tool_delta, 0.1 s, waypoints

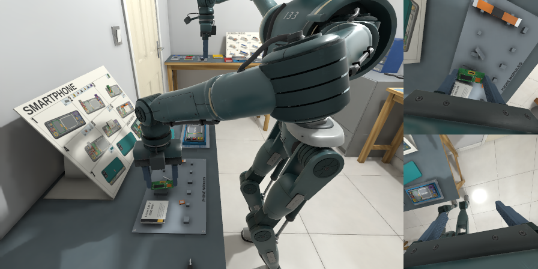R 19 149 1005, 0 100 0, 3 0 100, 110. L -105 384 406, 0 100 0, 99 0 12, 57. Base. Camera 1280, 0 50 86, 100 0 0

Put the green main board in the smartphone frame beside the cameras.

R500500500 L518501490499500500497 B500500500
